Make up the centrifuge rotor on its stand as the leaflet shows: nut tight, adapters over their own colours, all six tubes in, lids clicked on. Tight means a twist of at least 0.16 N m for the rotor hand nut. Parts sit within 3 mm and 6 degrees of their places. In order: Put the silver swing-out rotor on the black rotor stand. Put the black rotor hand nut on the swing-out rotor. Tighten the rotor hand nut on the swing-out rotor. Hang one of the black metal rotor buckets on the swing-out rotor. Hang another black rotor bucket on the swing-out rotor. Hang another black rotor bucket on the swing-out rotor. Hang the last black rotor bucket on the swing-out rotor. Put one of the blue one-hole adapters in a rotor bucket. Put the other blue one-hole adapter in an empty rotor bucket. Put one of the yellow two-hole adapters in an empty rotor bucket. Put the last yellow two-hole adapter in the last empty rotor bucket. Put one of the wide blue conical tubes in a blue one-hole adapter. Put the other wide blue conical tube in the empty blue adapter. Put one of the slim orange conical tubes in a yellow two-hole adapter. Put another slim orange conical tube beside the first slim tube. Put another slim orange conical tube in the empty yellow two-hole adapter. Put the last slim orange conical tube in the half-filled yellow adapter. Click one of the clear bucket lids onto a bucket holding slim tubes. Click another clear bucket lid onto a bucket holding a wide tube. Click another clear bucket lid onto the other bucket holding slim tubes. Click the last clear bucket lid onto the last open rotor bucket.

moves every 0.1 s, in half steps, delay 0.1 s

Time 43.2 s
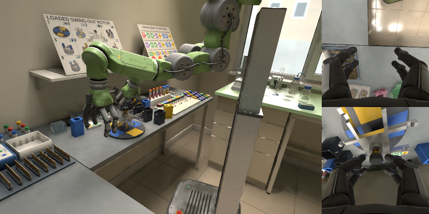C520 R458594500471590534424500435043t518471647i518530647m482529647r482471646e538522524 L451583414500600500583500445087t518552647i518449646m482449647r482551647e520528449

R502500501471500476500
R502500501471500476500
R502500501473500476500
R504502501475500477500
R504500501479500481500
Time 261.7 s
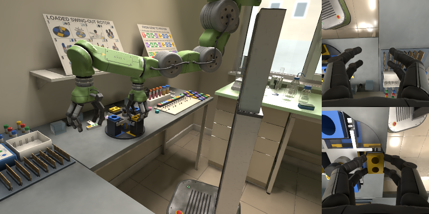C520 R476603487501600500583500444032t519476645i518525645m482524646r482476645e541531529 L438583419501600500438500421063t518539646i518460646m482460647r482539646e509526448

hold
hold
hold
hold
hold
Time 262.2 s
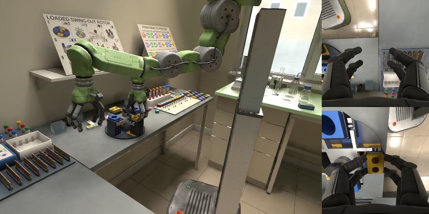C520 R476603487501600500583500444032t519476645i518525645m482524646r482476645e541531529 L438583419501600500438500421063t518539646i518460646m482460647r482539646e509526448

hold
hold
hold
hold
hold
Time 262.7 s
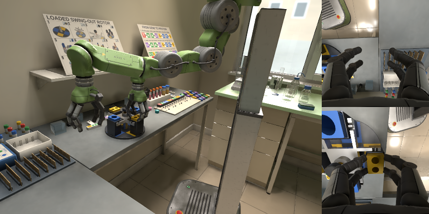C520 R476603487501600500583500444032t519476645i518525645m482524646r482476645e541531529 L438583419501600500438500421063t518539646i518460646m482460647r482539646e509526448

hold
hold
hold
hold
hold
